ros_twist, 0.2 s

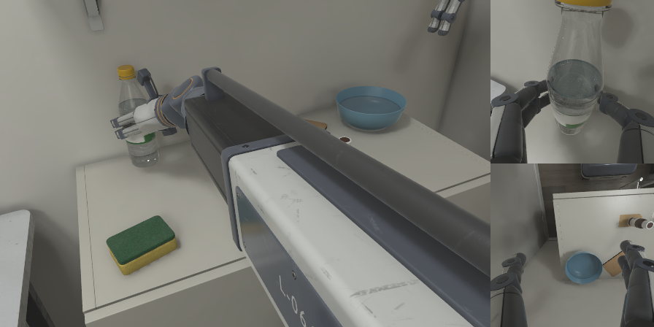R 615 -351 277, 0 0 -100, 0 100 0, 126, tips 0 -75 146, 12 74 147, -12 74 147. L 862 231 106, 84 35 -42, 39 -92 0, 53, tips 0 37 145, 12 -33 146, -12 -34 146. Camera 116 268 458, 78 -28 -56, -37 -93 -5

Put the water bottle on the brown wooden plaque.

right_twist: {linear: {x: 0.000, y: 0.000, z: 0.000}, angular: {x: 0.00, y: 0.00, z: 0.00}}
right_gripper: {position: 0.126}
right_thumb: {thumb_x: 0.000, thumb_y: 0.000, thumb_z: 0.000}
right_index: {index_x: 0.000, index_y: 0.000, index_z: 0.000}
right_middle: {middle_x: 0.000, middle_y: 0.000, middle_z: 0.000}
left_twist: {linear: {x: -0.011, y: -0.052, z: 0.063}, angular: {x: 0.00, y: 0.01, z: -0.02}}
left_gripper: {position: 0.038}
left_thumb: {thumb_x: 0.000, thumb_y: 0.000, thumb_z: 0.000}
left_index: {index_x: 0.000, index_y: 0.000, index_z: 0.000}
left_middle: {middle_x: 0.000, middle_y: 0.000, middle_z: 0.000}
